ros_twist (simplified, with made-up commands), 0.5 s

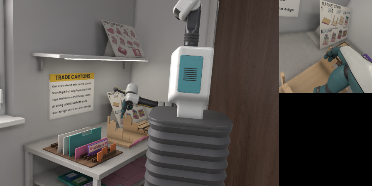R 386 -485 181, 23 -7 -97, 14 -98 10, 80, tips 15 -1 124, 24 94 125, 6 94 126, -10 40 66, -22 40 59. Base. Camera 21 1160 575, 15 -98 -15, -98 -17 6

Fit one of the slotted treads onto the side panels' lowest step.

twist: {linear: {x: 0.039, y: -0.147, z: 0.028}, angular: {x: -0.05, y: 0.28, z: 0.66}}
gripper: {position: 0.079}
thumb: {thumb_x: 0.000, thumb_y: 0.000, thumb_z: 0.000}
index: {index_x: 0.000, index_y: 0.000, index_z: 0.000}
middle: {middle_x: 0.000, middle_y: 0.000, middle_z: 0.000}
ring: {ring_x: 0.000, ring_y: 0.000, ring_z: 0.000}
little: {little_x: 0.000, little_y: 0.000, little_z: 0.000}
cmd_vel: {linear: {x: 0.000, y: 0.000}, angular: {z: 0.000}}
